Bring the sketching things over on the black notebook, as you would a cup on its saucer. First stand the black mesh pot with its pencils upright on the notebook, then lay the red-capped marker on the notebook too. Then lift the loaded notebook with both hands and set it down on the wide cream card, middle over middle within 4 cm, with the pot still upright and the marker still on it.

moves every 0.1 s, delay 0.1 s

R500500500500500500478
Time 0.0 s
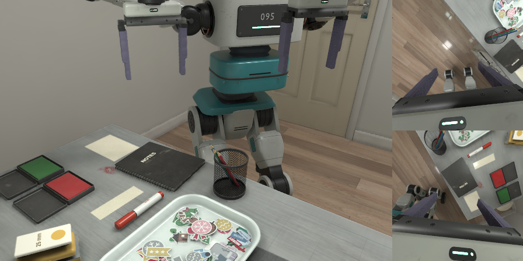C527 R475561446500600500404500471128e425508499 L571555444500600500404500471128e628501491

R503501498500502500500
R507504494500504500500
R514508489500509500500
R521512483500514500500
R526515478500517500500
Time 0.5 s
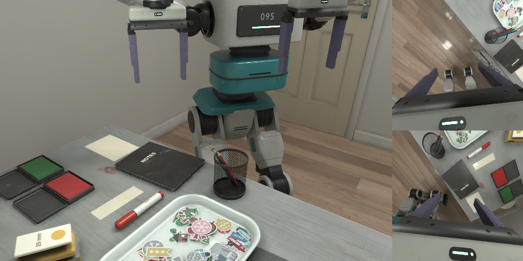C527 R480563443500600500402500480106e427504497 L571555444500600500404500471128e628501491

R528516476499518499500
R528516476499518499500
R529516477499518499500
R529516477499518499500
R528516476499518499500
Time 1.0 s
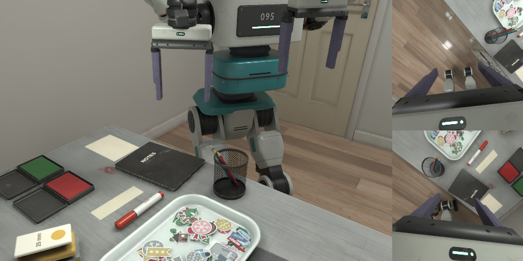C527 R495572430499600501401499514106e442491485 L571555444500600500404500471128e628501491

R528516476499518499500e526502472
R529516476499518499500e521511470
R528516476500519500500e520515470
R528515476500519500500e521517472
R528516477499518499500e521517475
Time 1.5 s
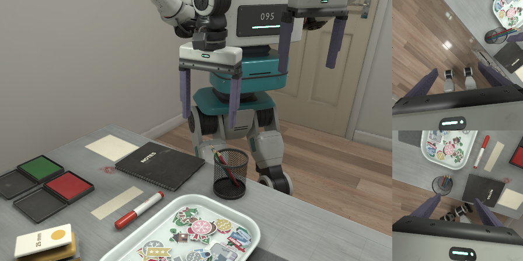C527 R510581418499600501411499546106e457493469 L571555444500600500404500471128e628500491

R527516477499518499500e523516477
R522518481499515499500e519517480
R515522487499510500500e513516485
R507521493499505500500
R503516497
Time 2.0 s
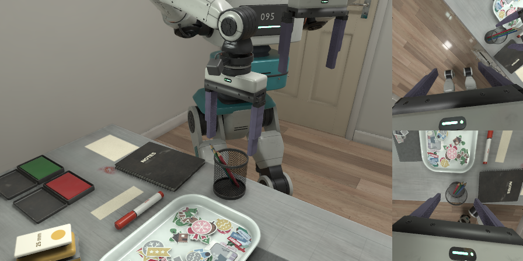C527 R522591408499600501426499568106e468502457 L571555444500600500404500471128e628501491

R500510499
R500505500
R500502500
hold
hold
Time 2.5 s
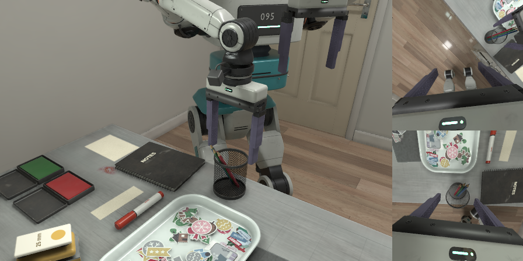C527 R522595408500600500427500568106e469504456 L571555444500600500404500471128e628501491

R500501500
R500506500
R499514500
R499525500
R499532500
R499527500
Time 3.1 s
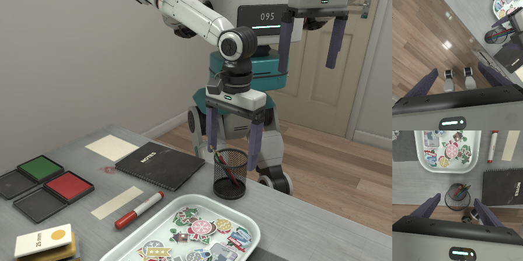C527 R522601408500600500427500568106e470506454 L571555444500600500404500471128e628501491

R499518500
R500509500
hold
hold
R500499500500500500465
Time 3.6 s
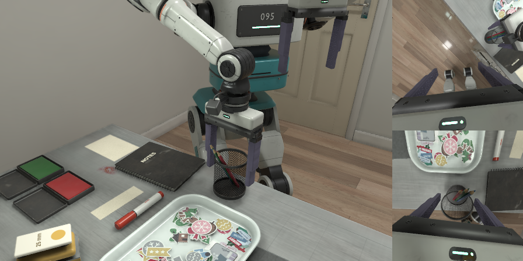C527 R522610408500600500427500568106e471510453 L571555444500600500404500471128e628501491

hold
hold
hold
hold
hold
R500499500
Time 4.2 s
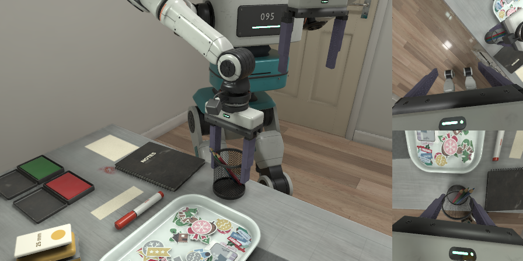C527 R522610408500600500427500568078e471509453 L571555444500600500404500471128e628501491

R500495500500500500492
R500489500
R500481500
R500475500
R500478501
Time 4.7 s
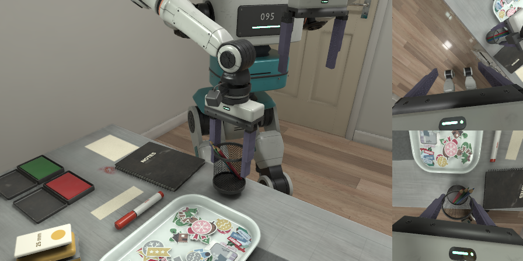C527 R521604408500600500427500568079e470507454 L571555444500600500404500471128e628501491

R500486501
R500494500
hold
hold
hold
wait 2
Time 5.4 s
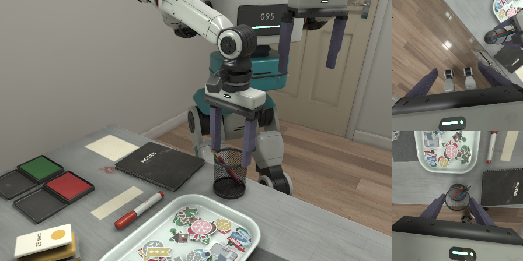C527 R522598408500600500427500568079e470505455 L571555444500600500404500471128e628501491

hold
R500500500500500500528
hold
hold
hold
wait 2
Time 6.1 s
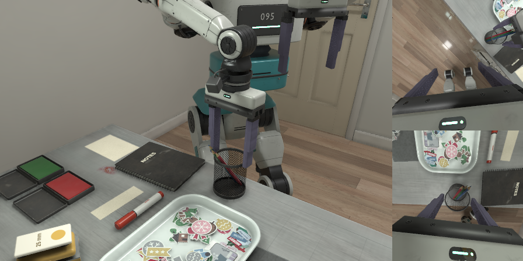C527 R522598408500600500427500568096e470505455 L571555444500600500404500471128e628501491

hold
R501504501
R501510502
R501519502e499510496
R501524502
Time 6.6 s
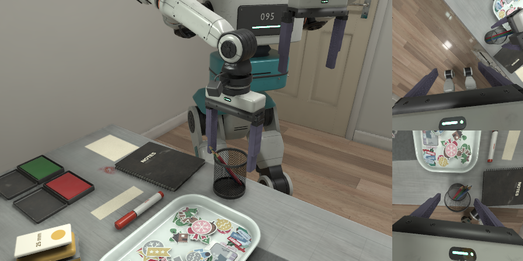C527 R522601408500600500427500568106e470505455 L571555444500600500404500471128e628501491

R500522501
R500515500
R500507500
hold
hold
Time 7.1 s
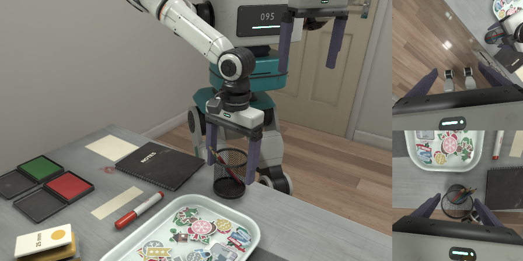C527 R522610409500600500427500568106e471510453 L571555444500600500404500471128e628501491

R500500500500500500465
hold
hold
hold
hold
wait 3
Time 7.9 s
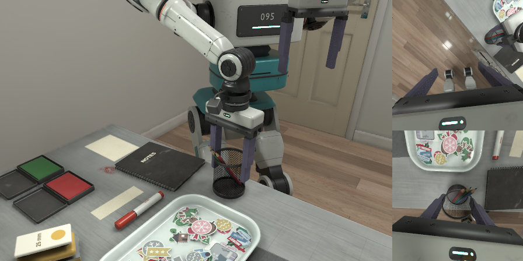C527 R522610409500600500427500568078e471510453 L571555444500600500404500471128e628501491

R500497499
R500493499
R501486500
R500478500
R500475500
R500480500
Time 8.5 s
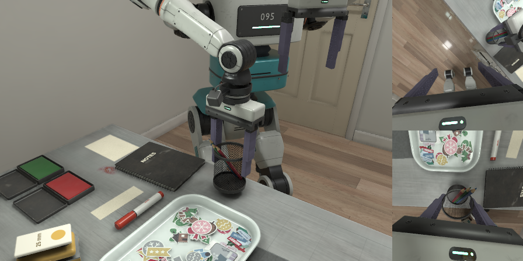C527 R522604409500600500427500568078e470507454 L571555444500600500404500471128e628501491

R500489500
R500496500
R500499500
hold
hold
R494500503500499500500
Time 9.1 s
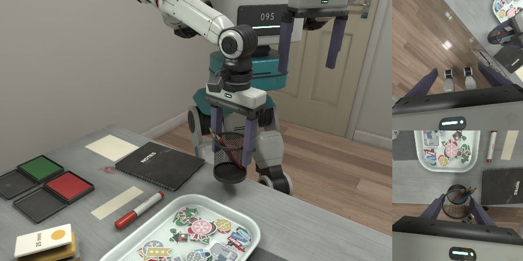C527 R522598409500600500427500568078e469505455 L571555444500600500404500471128e628501491

R487500507500498500500
R475500514500495499500
R465500520500493500500
R457500523500491500500
R453500525501490500500
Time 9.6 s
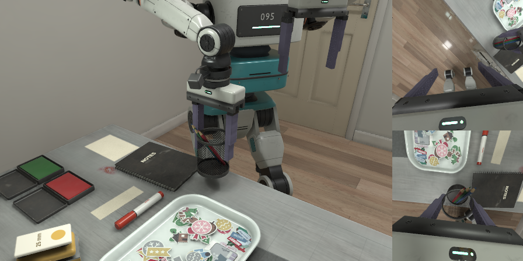C527 R510599415500600499421500561078e459504460 L571555444500600500404500471128e628501491

R452500527501491501500e453515531
R452500527501491501500
R452500526501490501500
R454500525501490501500
R462502521500492501500
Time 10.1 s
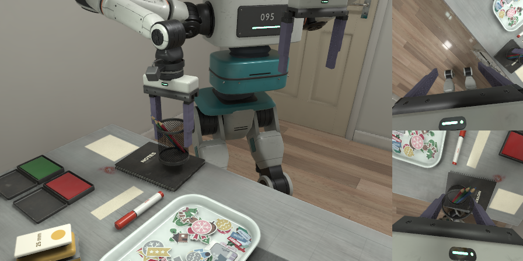C527 R484599429501600500411501546078e433514479 L571555444500600500404500471128e628501491

R471505516500495501500
R482510510501497502500
R491515505
R497515501
R499513500500500500528
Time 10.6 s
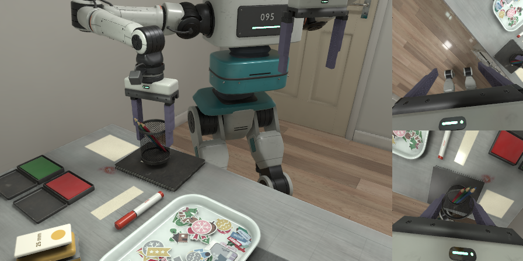C527 R473604436500600500408500539078e422529490 L571555444500600500404500471128e628501491

R500507499
hold
R500501500
hold
hold
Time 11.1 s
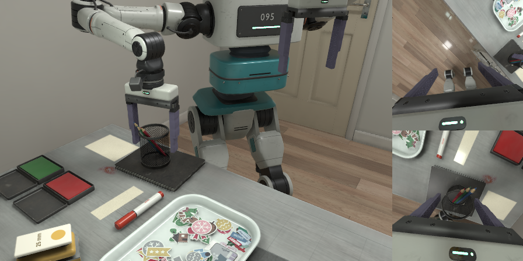C527 R473607435500600500408500539106e423529490 L571555444500600500404500471128e628501491

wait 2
R500494500
R500486500
R500475500
R499466498
R494468492498501501500
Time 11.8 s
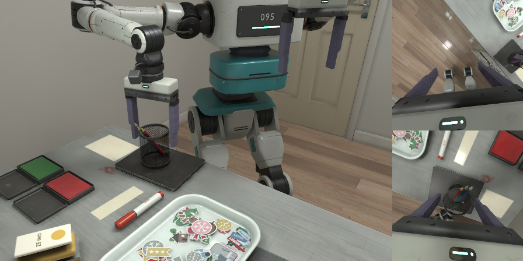C527 R473601435500600500408500539106e422529491 L571555444500600500404500471128e628501491

R489476485496503503500
R482488474493504504500
R476498464491505506500
R475505456488506507500e506491491
R479507450486507508460e510485486
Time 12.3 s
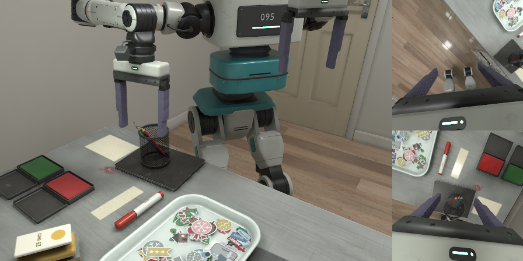C527 R466591425494599491410499544106e423524490 L571555444500600500404500471128e628501491

R491507448486508509460e518476477
R503507447486508509460e527471469
R514507450486507508500
R520507455487505506500
R520511465490504504460
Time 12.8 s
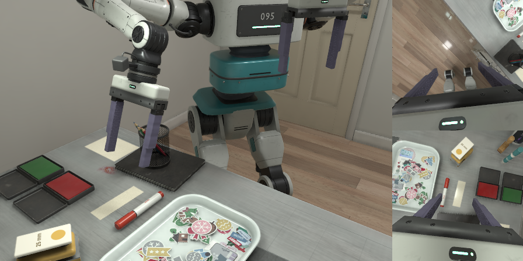C527 R463594397476592469418497557085e436512476 L571555444500600500404500471128e628500491

R514518476493503503465
R508528487495501502500
R503533495
R501527499
R500517500
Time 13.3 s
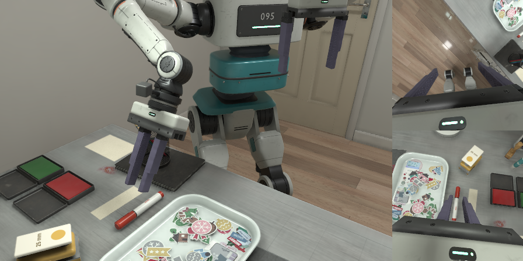C527 R469606386469586460421499561031e448511464 L571555444500600500404500471128e628500491

R500508501e498506499
R500503500
R500501500
hold
hold
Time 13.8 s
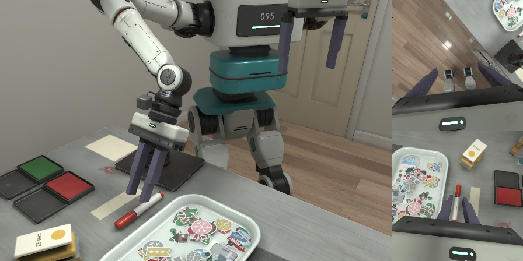C527 R469611386469586460420500561031e449514462 L571555444500600500404500471128e628500491

hold
R501505500
R501510501e506499496
R501517501e510498494
R501521501e509503493
R500519501e506506494
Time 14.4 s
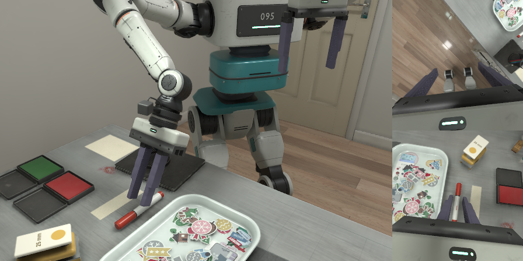C527 R469615386469586460420500561031e451513461 L571555444500600500404500471128e628501491

R500512500
R500505500
hold
hold
R500501500500500500482
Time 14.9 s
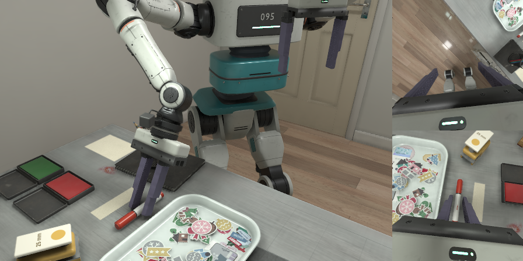C527 R470620386469586460420500561031e453515459 L571555444500600500404500471128e628501491

hold
hold
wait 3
R500500500
R500495500
R500489500
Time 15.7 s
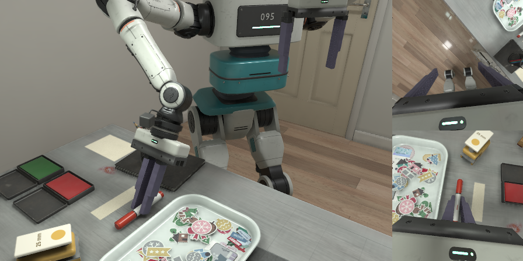C527 R469620386469586460420500561016e453515459 L571555444500600500404500471128e628501491

R500479499
R500472499
R500476500
R500484500
R500492500
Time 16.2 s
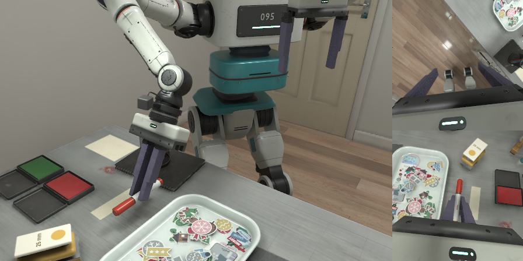C527 R470610386470586460420500560016e450511462 L571555444500600500404500471128e628501491

hold
hold
hold
R500494500 L497503500501498502460
R500487500 L494506501503496504460
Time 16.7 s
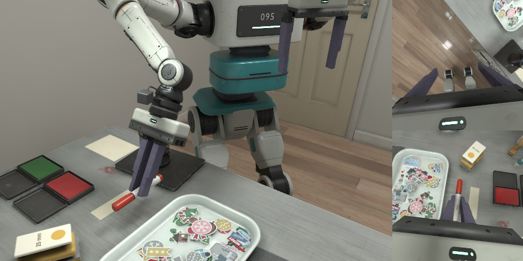C527 R469608387469586460420500561016e450510463 L570556444500600500404500470128e628501491

R502484504 L490511501505494508460
R505486511501499500500 L486515502507491511460
R512494522501498500500 L484517502508490512460
R517503533500497500500e491498508 L483517501509490513460
R521508541500497500500e492499507 L483517501509489513475
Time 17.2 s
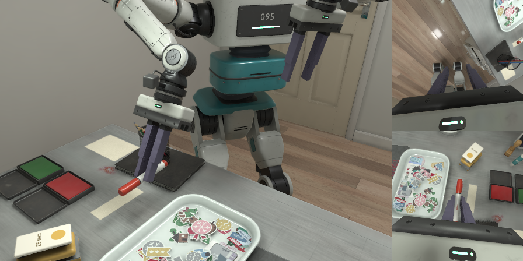C527 R473602393470587460419500559016e448506467 L564563445481598510411488456045e630507489

R524510546500497500500e496498505 L483517501508489513500
R525510548500497500500e501498501 L483517501508489513500
R525510547501497500500e503498498 L483516501508489513500
R521510540501497500500 L484516500508490513500
R516511531501497500500 L484516500508490513500
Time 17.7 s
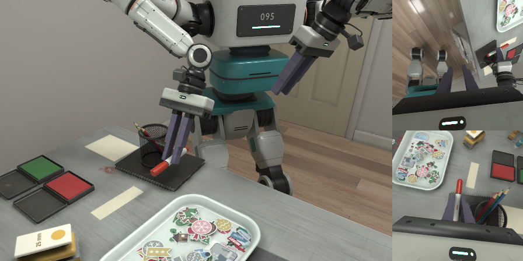C527 R486607418473586457416500554016e446505468 L554572445456588519427477436031e635520486

R510517518 L483516500508489513500
R505521508 L483515501509489513500
R501520503 L484515499509489513500
R500515500500500499515 L484515499508490513500
R500508500 L484515500508490512500
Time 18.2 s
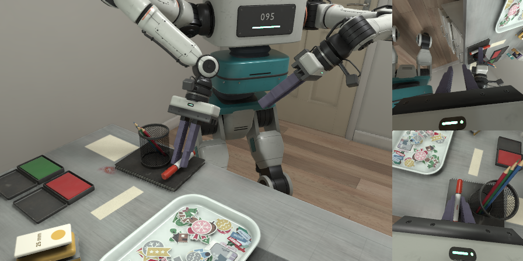C527 R490616425474587457415500552016e451508463 L545580445432570520448473419031e641534487

R500503500500500500500 L484515499508489512500
L484515499508489513500
L485515498508489513500
L484514498509490513500
L485514498509490513500
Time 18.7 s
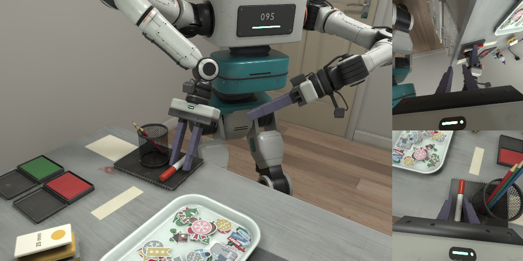C527 R490617425474586457414500552031e452509462 L537588444414549514471477407031e645550490

L485515497508489513500
L486515497508489512500e501529512
L486515498508489512500e498530512
L486514498508489513500e496533514
L486514498508490513500
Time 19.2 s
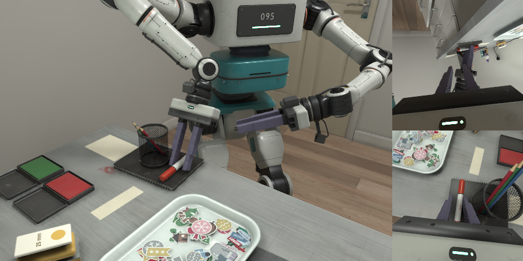C527 R490617425474586457414500552031e452509462 L529596443403526502495488401031e645567496

L487513497508490512500
L490511497506492509500
L494507498504495506500
L497503499
hold
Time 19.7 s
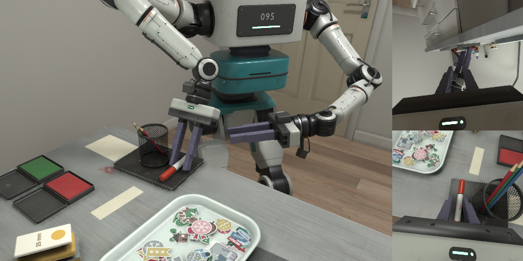C527 R490617425474586457414500552031e452509462 L524602442401510491510500400031e641582503

hold
hold
R499495500 L496503499
R499487500 L492507498
R500473500 L484513496
R500461500 L479519493
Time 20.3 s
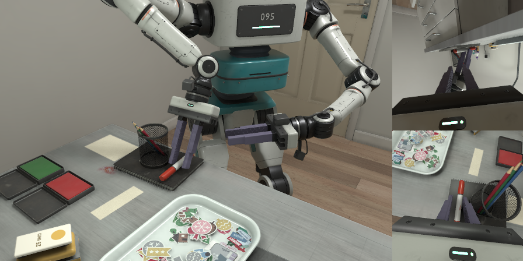C527 R490615425474587457415500552031e451508464 L522603441401510491509500400031e638584503

R500453500 L476521493
R500449500500500500529e485484525 L477521493
R500447500e486486525 L483515495
R498449500501501500500e489487524 L490509497
R493454500502504499500e487493522 L496504498
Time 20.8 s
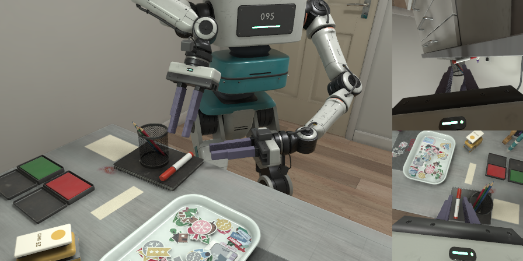C527 R490589425475587457414501552031e443498477 L510613438401509491509500400031e624588500

R486462501503507496500 L498502499
R478476502505510493500
R472489503507512492500
R470497503507513491500
R470500504507514491500
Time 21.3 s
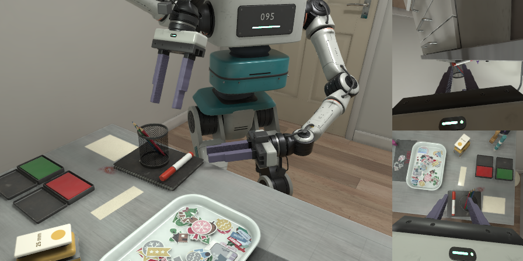C527 R481572426478592467423504563060e432502488 L509614438401510491509500400031e622588500

R470502504507515491500
R471502503507514491500
R471501503507514491500
R470501503508514491500
R471501503508514491500
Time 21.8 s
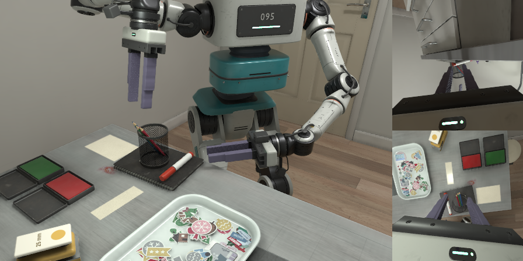C527 R465573428490598484443507582060e423519494 L509614438401510491510500400031e622588500

R471502503507514491500
R471503503507514491500
R471506503507513491500
R475516502506512493500
R480528501505510494500e501530501
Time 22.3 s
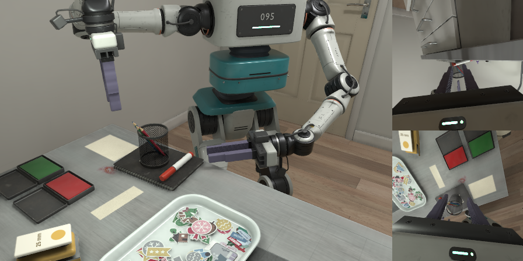C527 R449574429508600499466503594060e420537495 L509614438401510491510500400031e622588500

R488541501504506497500e500525507
R494549500e499521511
R498552500500501501500e499519512
R499552500e500518511
R500549500
